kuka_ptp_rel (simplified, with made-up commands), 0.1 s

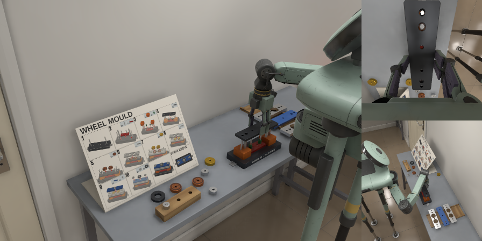R joints 90 104 -69 134 -66 95 138, 524 -101 132, 0 0 -100, -100 0 0, 58. Torso joints 618. Base. Camera -223 896 865, 67 -54 -50, -62 -78 0

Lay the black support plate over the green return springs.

PTP_REL {A1 -0.01, A2 -0.20, A3 -0.52, A4 0.23, A5 -0.48, A6 -0.28, A7 0.06}
GRIP(48.4)
